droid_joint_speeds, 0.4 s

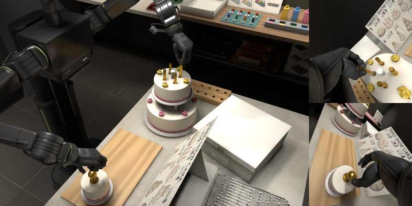R joints 118 77 -122 92 123 -58 -48, 501 -383 1058, 0 0 -100, 61 79 0, 44, tips 13 11 104, 20 67 105, 5 68 105, -8 34 56, -18 32 50. L joints 128 35 -116 93 97 -57 41, 588 118 1206, 0 0 -100, -96 27 0, 4, tips 12 -29 104, 20 -45 105, 5 -48 105, -8 -36 47, -18 -35 42. Torso joints 769. Base. Camera 949 -733 1811, -37 64 -67, 88 48 -2

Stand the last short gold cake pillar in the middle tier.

[0.00, 0.00, 0.00, 0.00, 0.00, 0.00, 0.00, 0.46, 0.000, 0.000, 0.000, 0.000, 0.000, 0.000, 0.000, 0.000, 0.000, 0.000, 0.000, 0.000, 0.000, 0.000, 0.000, -0.05, 0.00, -0.10, 0.09, -0.11, 0.13, 0.12, 1.00, 0.002, 0.001, 0.000, 0.000, 0.000, 0.000, 0.000, 0.000, 0.000, 0.000, 0.000, 0.000, -0.001, 0.000, 0.003, 0.000, 0.000, 0.000, 0.000]
